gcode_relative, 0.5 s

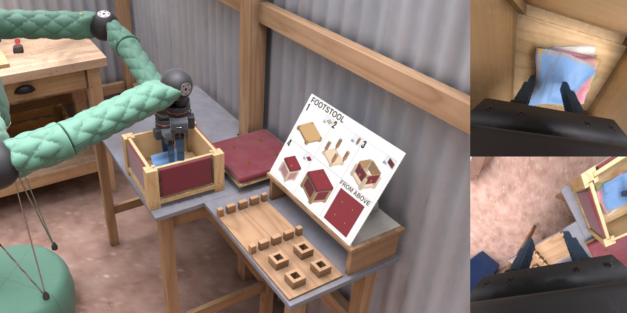R 552 -721 302, -1 0 -100, 35 94 -1, 59. L 639 -405 88, -1 -5 -100, -4 -100 5, 50. Base. Camera 43 -1941 1103, 42 74 -53, 87 -49 1

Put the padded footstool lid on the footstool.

T2 G91 G1 X-0.8 Y2.0 Z51.7 A2.8 B-0.4 C0.0 S49.9
